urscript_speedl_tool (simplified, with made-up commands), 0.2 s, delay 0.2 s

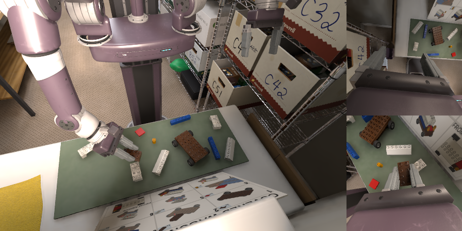R -116 560 271, 65 76 -11, -16 0 -99, 30. L 306 317 534, 10 91 -41, -98 2 -20, 94. Base. Camera 645, 4 79 62, 100 -5 0

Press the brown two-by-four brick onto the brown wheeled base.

right: speedl(in_tool([0.197, -0.095, 0.129, 0.77, 0.01, -0.84]), a=5)
right: rq_move(199)
left: speedl(in_tool([0.000, -0.002, 0.000, 0.00, 0.00, 0.00]), a=5)
left: rq_move(0)
set_base([0.000, 0.000, 0.00])
